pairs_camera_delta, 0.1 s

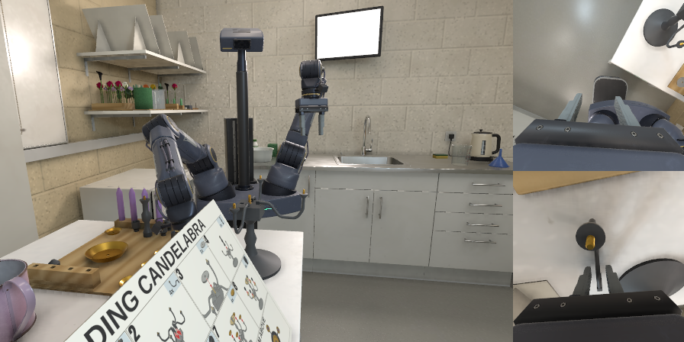R -128 259 744, 30 95 13, 23 -20 95, 26. L 204 -143 1106, 4 100 9, -97 6 -22, 60. Base. Camera 1330, -1 -98 -20

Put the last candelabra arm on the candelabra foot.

R: position x=+0 y=-1 z=+0 rotation rx=-0.3 ry=+0.1 rz=-0.3 grip=-26 | L: position x=+0 y=+0 z=+0 | base forward=+0 left=+0 turn_left=+0.0
